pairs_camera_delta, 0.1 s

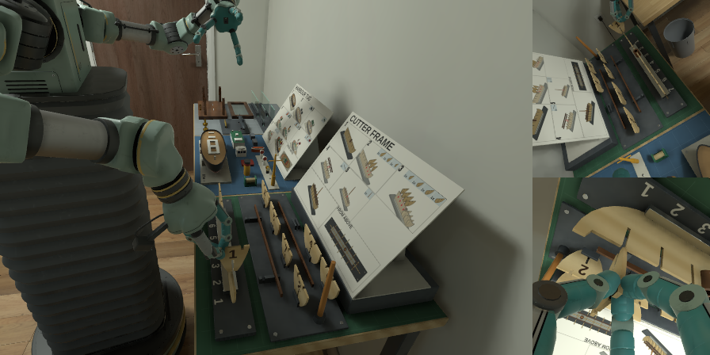R -90 135 546, 35 76 55, -21 -51 83, 0, tips 0 -9 146, 4 5 145, -6 5 145. L -118 -399 842, 5 88 -48, -100 1 -9, 142, tips 0 82 147, 71 -41 147, -71 -41 147. Base. Camera 1367, 7 -86 -51

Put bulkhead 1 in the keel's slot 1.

R: position x=-3 y=+5 z=+4 rotation rx=-0.2 ry=+0.3 rz=-0.5 grip=+17 thumb thumb_x=+0 thumb_y=+21 thumb_z=-13 index index_x=-22 index_y=-15 index_z=-19 middle middle_x=+22 middle_y=-14 middle_z=-18 | L: position x=+0 y=+0 z=+0
